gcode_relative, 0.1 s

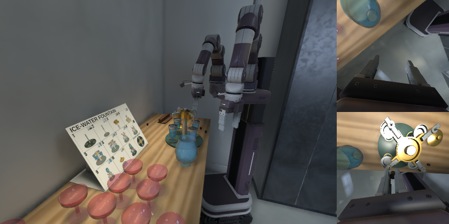R 350 169 255, 4 -7 -100, -16 -99 6, 15. L 269 436 241, 1 1 -100, -94 -34 -1, 73. Base. Camera 622 1030 507, -12 -95 -30, -99 12 1

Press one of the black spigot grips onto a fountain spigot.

T1 G91 G1 X0.0 Y0.0 Z0.0 A0.0 B0.0 C0.0 S0.2
